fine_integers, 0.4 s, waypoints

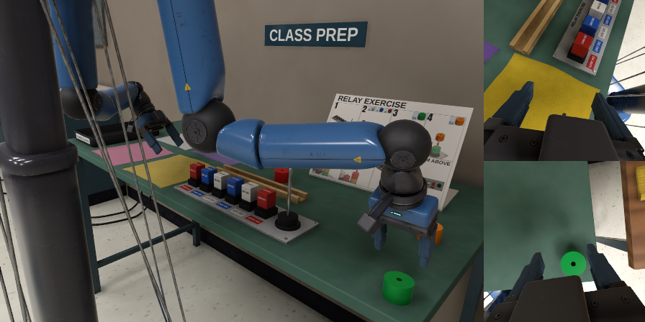R 304 -550 85, 35 2 -94, 5 -100 0, 69. L 333 243 107, 17 -65 -74, -97 -26 0, 94. Base. Camera -299 -753 436, 66 68 -31, 72 -70 1
30366,-55000,8456,-30820,-696,-5582,6891,33278,24332,10682,20481,-15741,7890,9400,0,0,0

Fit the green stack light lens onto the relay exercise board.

28327,-56159,6866,-31155,143,-4108,7027,33268,24334,10631,20648,-15618,7859,9400,21,-49,0
